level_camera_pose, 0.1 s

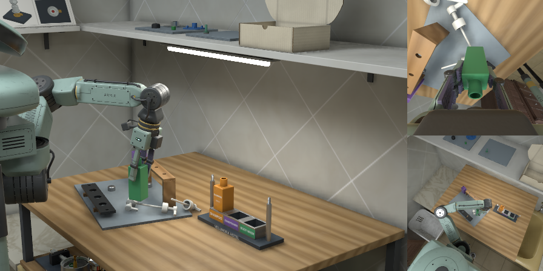R -197 562 1769, -24 96 12, -45 0 -89, 43. Base. Camera 704, 0 24 97, 100 0 0
R451640692476596512455500411043 B500500500

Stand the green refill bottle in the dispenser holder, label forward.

R462640681476597507471500404032
